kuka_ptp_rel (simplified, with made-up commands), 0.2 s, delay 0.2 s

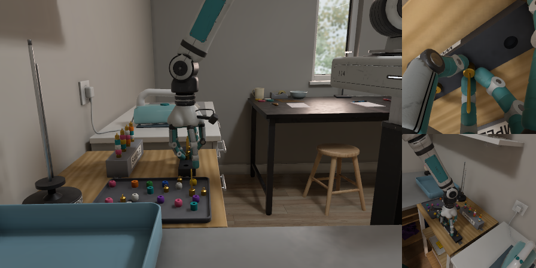R joints 21 48 101 0 30 -13, 553 -192 37, 0 0 -100, 99 -15 0, 12, tips 0 -14 146, 89 -29 145, 9 11 147, -8 11 146, -89 -29 145. Torso joints 748. Base. Camera 632 669 313, -14 -96 -24, -99 15 -2

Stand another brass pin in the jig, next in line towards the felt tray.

PTP_REL {A1 0.01, A2 -0.81, A3 0.36, A4 0.00, A5 0.43, A6 -0.01}
GRIP(17.7)
SET_thumb({thumb_x 0.0, thumb_y -2.0, thumb_z 0.8})
SET_middle({middle_x 2.7, middle_y 2.3, middle_z 0.2})
SET_ring({ring_x -1.1, ring_y 2.2, ring_z 0.3})
